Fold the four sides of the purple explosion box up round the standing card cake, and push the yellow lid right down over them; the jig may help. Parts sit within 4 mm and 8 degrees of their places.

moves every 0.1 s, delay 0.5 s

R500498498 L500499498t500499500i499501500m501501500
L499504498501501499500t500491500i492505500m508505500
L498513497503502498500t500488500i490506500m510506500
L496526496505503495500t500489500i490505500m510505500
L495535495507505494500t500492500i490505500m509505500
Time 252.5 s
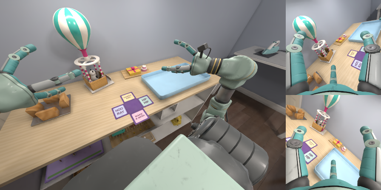C544 R533548358417512555555498583142t500418647i571541647m429541647e589610317 L430539316529507595595487472142t500582647i571459647m429459647e375587233 E462544

L494544494508506492500t500494500i490505500m510505500
L493551493509506490500t500495500i491506500m510506500
R500499499 L493556491509506488500t500495500i491506500m509506500
L494558489509505486500t500493500i490506500m510506500
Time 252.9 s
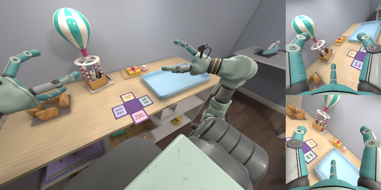C544 R533548357417512555555499583142t500418647i571541647m429541647e589609317 L430545316532503595594485469122t500569647i560465647m440465647e377593229 E462544

L494556488508504484500t500492500i490506500m510506500e530535445
L495553487506502482500t500491500i490506500m510506500e528527451
L495548487504500481500t500492500i490506500m510506500e528522459
L496542487502499480500t500492500i489506500m511506500e533522467
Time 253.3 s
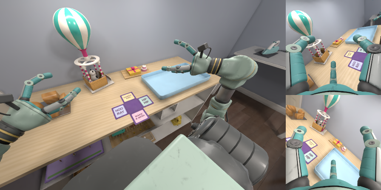C544 R533548357417512555555498583142t500418647i571541647m429541647e589609317 L428560314538491592590479461102t500563647i550471647m450471647e387615213 E462544

L496536488501498480500t500492500i489506500m511506500e542526476
L497530489501498480500t500489500i489506500m511506500e550528483
L497525490501498482500t500488500i489506500m511506500e551526488
L497520491501498485500t500488500i489506500m511506500e546521491
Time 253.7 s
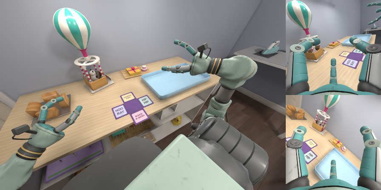C544 R533548358417512555555498583142t500418647i571541647m429541647e589610317 L426580310537475589582464456077t500553647i538478647m462478647e397626194 E462544

L497514493501498490500t500487500i495503500m505503500e533514495
L499507495t500487499i495503499m505503499
Lt500487499
Lt500497499i493504498m507504498
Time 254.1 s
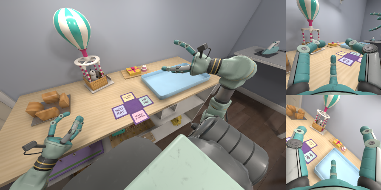C544 R533548358417512555555498583142t500418647i571541647m429541647e589610317 L424592306528466590572445457050t500540647i525485647m475486647e413635187 E462544

Lt500490496i483510492m517510492
Lt500499500i499501500m501501500
Lt500491497i493504496m508504496
Lt500502502i508495504m492495504
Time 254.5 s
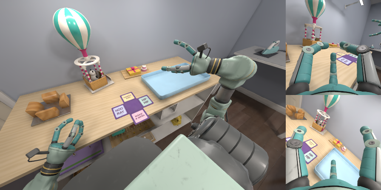C544 R533548358417512555555498583142t500418647i571541647m429541647e589610317 L424596304523464590568439458028t500524646i518489647m482489647e422639185 E462544

L500498498t500499500i501500500m499500500
Lt500503502i507496503m492496503
hold
L500498499500500499500
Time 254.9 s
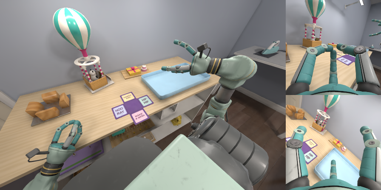C544 R533548358417512555555498583142t500418647i571541647m429541647e589610317 L424596304523464590568440458011t500518645i510494644m490494644e422639185 E462544

Lt500500501
hold
B499499499
B494495493
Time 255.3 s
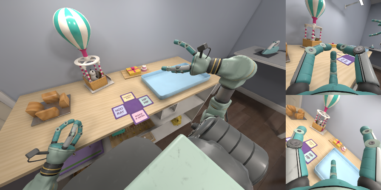C544 R533548358417512555555498583142t500418647i571541647m429541647e589610317 L424596304523464590568440458019t500519646i515492646m485492646e422638185 E462544

B483488481
B469480466
B458473453
B450468445
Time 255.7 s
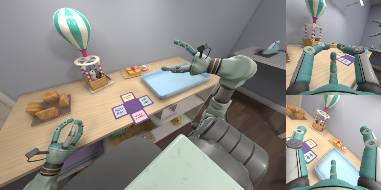C544 R533548358417513555555498583142t500418647i571541647m429541647e589610317 L424595304523463590567439458022t500519647i516491646m483491646e422638185 E462544

B446465441
L499500500 B447466442
B452469447
B460474456
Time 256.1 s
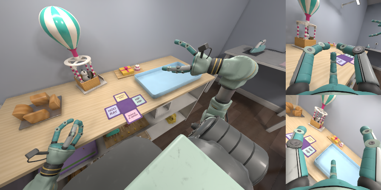C544 R534548357418513555555498583142t500418647i571541647m429541647e591610316 L425595304523463590567439458022t500519647i516491646m483491646e423638184 E462544

B471481468
B485490482
hold
hold
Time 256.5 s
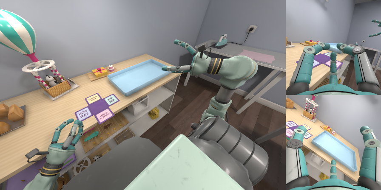C544 R532548358417512555555499583142t500418647i571541647m429541647e588610317 L423595304523463590567439458022t500519647i516491646m483491646e420639185 E462544

hold
hold
hold
hold
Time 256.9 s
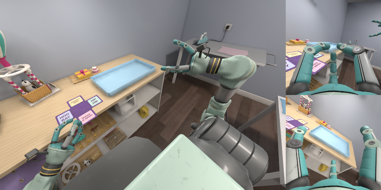C544 R532548358417512555555498583142t500418647i571541647m429541647e588609318 L423595304523463590567439458022t500519647i516491646m483491646e421639185 E462544

hold
hold
hold
hold
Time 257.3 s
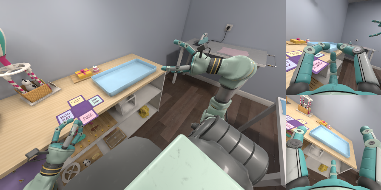C544 R533548358417512555555498583142t500418647i571541647m429541647e589610317 L424595304523463590567439458022t500519647i516491646m483491646e421638185 E462544

hold
L500501498499500496500
L499503498498499492500
L498506498497499488500
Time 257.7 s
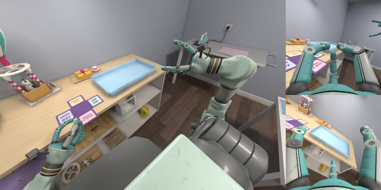C544 R533548358417512555555498583142t500418647i571541647m429541647e589610317 L424595304523463590567439458022t500519647i516491646m483491646e422638185 E462544

L497508498496498485500
L497511498495498481500
L497512498494498479500
L497513498494498478500
L496514498493497478500
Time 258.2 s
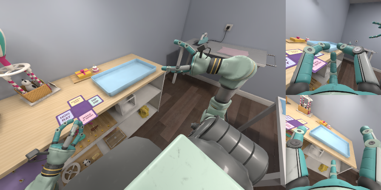C544 R533548358417512555555498583142t500418647i571541647m429541647e589610317 L423597304519464591561432460022t500519647i516491646m483491646e423639184 E462544

L497515498492496479500
L497515498491496480500
L497514498490495480500
L498513498488494481500
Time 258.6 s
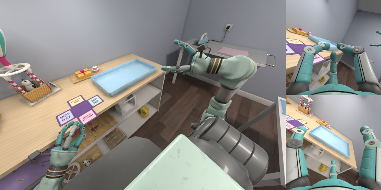C544 R533548358417512555555498583142t500418647i571541647m429541647e589610317 L422601304509467594545417466022t500519647i516491646m483491646e423638181 E462544

L499509498487493483500
L500508499486493485500
L500505499487494488500
L500504499489495490500
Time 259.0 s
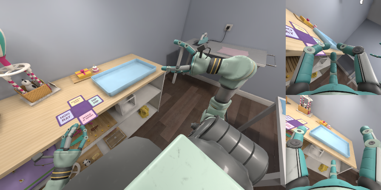C544 R533548358417512555555498583142t500418647i571541647m429541647e589610317 L421608304495477597520404479022t500519647i516491646m483491646e410632178 E462544

hold
L500500499497498497500
L500499499
hold
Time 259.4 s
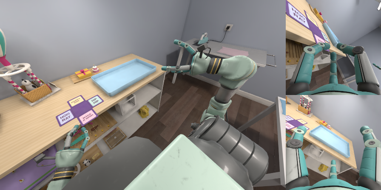C544 R533548358417512555555498583142t500418647i571541647m429541647e589610317 L420611304486493599505400494022t500519647i516491646m483491646e403629181 E462544

hold
L500508499
L500518498
L500526498
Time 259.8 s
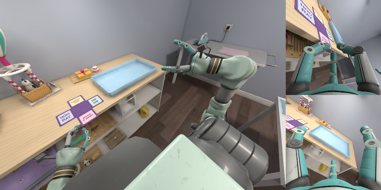C544 R533548358417512555555498583142t500418647i571541647m429541647e589610317 L420612304482500598500400500022t500519647i516491646m483491646e403629183 E462544

L499527499
L499522502
L498516506
L497508514
L496503521
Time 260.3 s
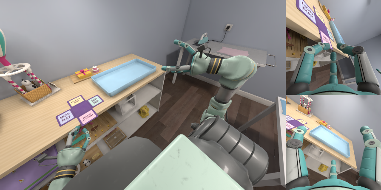C544 R533548358417512555555498583142t500418647i571541647m429541647e589610317 L420617304482500598500400500022t500519647i516491646m483491646e405630181 E462544

L495499525
L495498525
L496499521
L497499516
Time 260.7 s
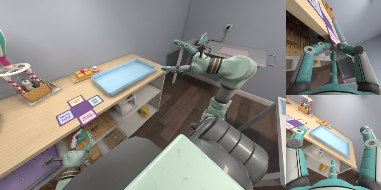C544 R533548358417512555555498583142t500418647i571541647m429541647e589610317 L420623305482500598500400500022t500519647i516491646m483491646e409632181 E462544

L498499509
hold
hold
hold
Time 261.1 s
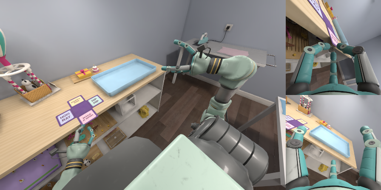C544 R533548358417512555555498583142t500418647i571541647m429541647e589610317 L418624314482500598500400500022t500519647i516491646m483491646e408633190 E462544

L500498499t500495500i497501501m503501501
L499497500i497502501m504502501
Lt500494500i496502500m504502500
L498497500t500494500i495503500m505503500
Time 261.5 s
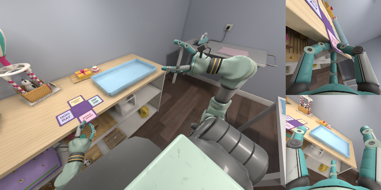C544 R533548358417512555555498583142t500418647i571541647m429541647e589610317 L417624318482500598500400500022t500519647i516491646m483491646e407633193 E462544

L499497500t500495500i495503500m505503500
L499496499t500494500i495503500m505503500
L501489498t500494499i495503499m505503499
L501480496t500499499i494504499m501501499
L498468495501501500500t500495497i494504496m506504496
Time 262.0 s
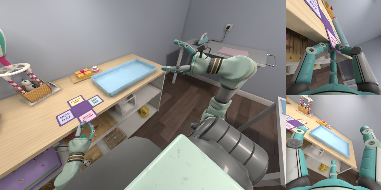C544 R533548358417512555555498583142t500418647i571541647m429541647e589610317 L417624318482500598500400500013t500513647i513492647m487492647e407632193 E462544

L492459493t500486493i485510490m516510490
L480454488501501501500t500478487i478514482m523514482
L468455481501501501500t500477486i476515479m525515480
L457461475
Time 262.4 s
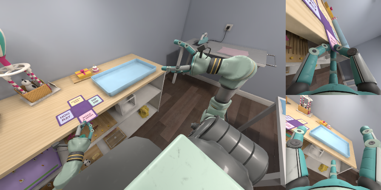C544 R533548358417512555555498583142t500418647i571541647m429541647e589610317 L417622318482500598500400500004t500509648i509494648m491494648e405631194 E462544

L451467472i476515480
L448475471
L445480471500501500500m523515481
L443485471e481459457
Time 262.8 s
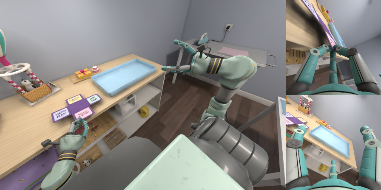C544 R533548358417512555555498583142t500418647i571541647m429541647e589610317 L412606314483499599501400499000t500507647i506495646m495495645e394624193 E462544

L442487472e487462460
L443488473e492466464
L442488473e494468469
L442489474e496472474
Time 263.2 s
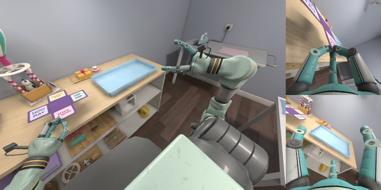C544 R533548358417512555555498583142t500418647i571541647m429541647e589610317 L396597306484499599501400499000t500507647i505495646m495495645e382608180 E462544

L441490476e497477480
L441489478
L440490479500500500500
L440490480
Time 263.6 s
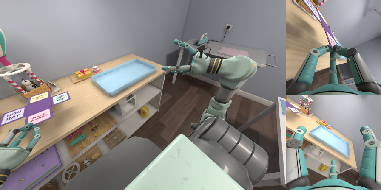C544 R533548358417512555555498583142t500418647i571541647m429541647e589610317 L376593296485499599501400499000t500507647i505495646m495495645e378594166 E462544

L439491481
L438492483501500500500e492489509
L438495484e490491515
L438497485500499500500e489495521
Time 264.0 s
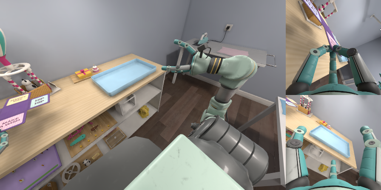C544 R533548358417512555555498583142t500418647i571541647m429541647e589609317 L351589287485499599501400499000t500507647i505495646m495495645e377586160 E462544

L439500486e488498527
L440503488499498499500
L444504489499498498500
L451505491498498498500
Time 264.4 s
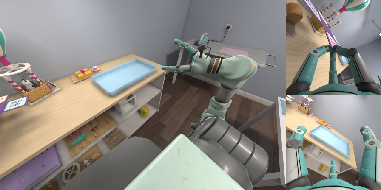C544 R533548358417512555555498583142t500418647i571541647m429541647e589609317 L332587282485499599500400499000t500507647i505495646m495495645e374582162 E462544

L460504493498498498500
L476502495
hold
hold
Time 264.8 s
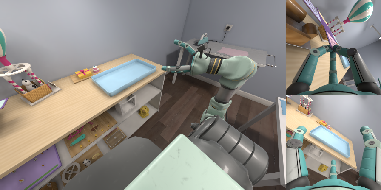C544 R533548358417512555555498583142t500418647i571541647m429541647e589610317 L308588277484500599500400500000t500507647i505495646m495495645e370582173 E462544

hold
L501498500
L501499500500499500500
L501504500500496500500
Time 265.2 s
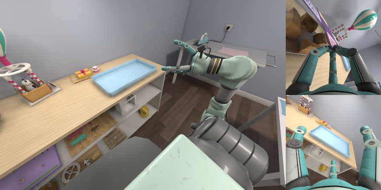C544 R533548358417513555555498583142t500418647i571541647m429541647e590610317 L297589275483502599498400501000t500507647i505495646m495495645e368581182 E462544

L502511499500493500500
L502519499500491500500
L502524498500491500500
L502527499
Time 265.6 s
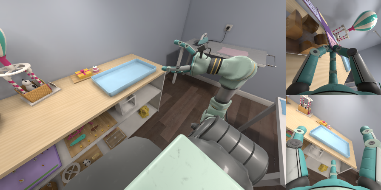C544 R533548358417513555555498583142t500418647i571541647m429541647e589610317 L297589275483502598498400502000t500507647i505495646m495495645e368581182 E462544

L502526499
L501523500
L501517499
L501510500
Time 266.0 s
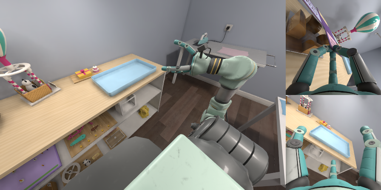C544 R533548358417512555555498583142t500418647i571541647m429541647e589610317 L297594275475502597497400502000t500507647i505495646m495495645e370585178 E462544

hold
hold
hold
hold
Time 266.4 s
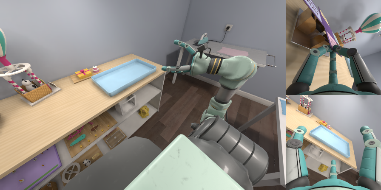C544 R533548358417513555555498583142t500418647i571541647m429541647e589610317 L297604274471502596497400501000t500507647i505495646m495495645e372591180 E462544

hold
hold
L501499500
hold
